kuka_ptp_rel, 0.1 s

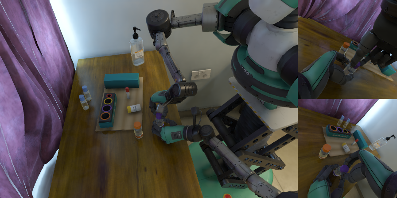R joints 90 30 -104 120 58 -112 151, 394 -106 847, 1 -1 -100, 49 -87 1, 20, tips 16 26 125, 24 62 125, 6 60 125, -10 43 56, -22 42 51. L joints 43 38 -89 114 146 40 -23, 396 -95 799, 15 -89 -43, -98 -17 1, 27, tips 15 -24 124, 23 -65 125, 6 -65 125, -10 -43 56, -22 -42 51. Torso joints 237. Base. Camera 548 428 1508, -15 -68 -72, -96 27 -6

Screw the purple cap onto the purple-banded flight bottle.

R: GRIP(5.2)
L: GRIP(11.5)
